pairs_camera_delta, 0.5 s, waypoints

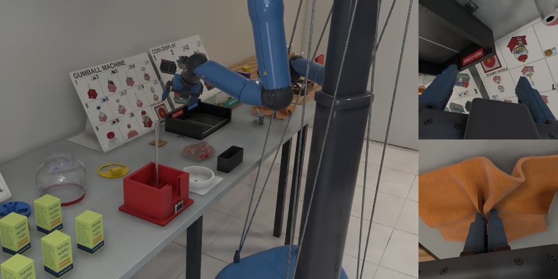R 299 -145 2181, -34 79 51, -43 35 -83, 8. L -118 -151 1817, -35 45 82, -94 -17 -31, 94. Base. Camera 1508, 4 -92 -39

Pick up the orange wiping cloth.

R: position x=+0 y=-11 z=-5 rotation rx=-0.4 ry=-0.3 rz=+0.1 grip=-4 | L: position x=+0 y=+0 z=+0
